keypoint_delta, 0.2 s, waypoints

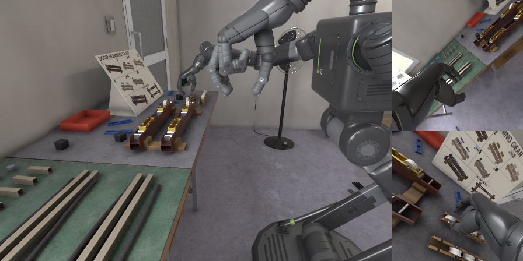R -53 280 1163, 0 100 0, -99 0 17, 24, tips 15 28 124, 23 67 125, 7 67 126, -10 40 66, -21 39 59. L 75 90 403, 0 100 1, 95 0 -32, 33, tips 15 -23 124, 24 -71 125, 6 -71 125, -10 -40 66, -22 -39 60. Base. Camera 1196, -1 38 92, 100 3 0

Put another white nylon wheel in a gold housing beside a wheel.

R500515500495499500504499499t500503500i500498500m500496500r500500500l500500500 L500500500505500499496500502t500501500i500500500m500499500r500500500l500500500 B500500500
